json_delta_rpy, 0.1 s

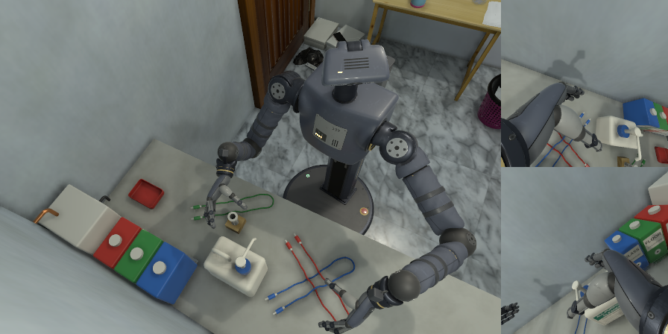R 567 -89 1115, 35 90 -26, 93 -37 -5, 96, tips 15 -12 123, 21 106 124, 4 106 125, -13 107 122, -28 104 102. L 596 306 1120, 21 -84 -50, -81 -43 40, 96, tips 15 12 123, 21 -106 124, 4 -106 125, -13 -107 122, -28 -104 102. Base. Camera 750 312 2147, -31 -39 -87, -63 76 -11

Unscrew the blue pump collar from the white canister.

{"left": {"position": {"x": 11.6, "y": -26.9, "z": -10.1}, "rotation": {"roll": 0.8, "pitch": -2.5, "yaw": -5.7}}}
